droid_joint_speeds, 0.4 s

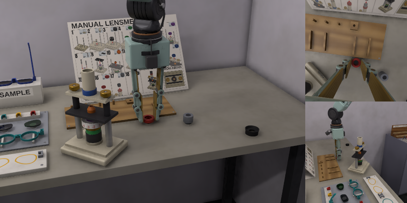R joints -22 55 84 0 40 139, 866 330 34, 0 0 -100, 89 -46 0, 38. Torso joints 203. Base. Camera 194 -435 547, 61 67 -42, 74 -67 -1

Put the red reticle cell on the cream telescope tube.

[-0.01, -0.24, 0.10, 0.00, 0.13, 0.01, 1.00, 0.000, 0.000, 0.000, 0.000]
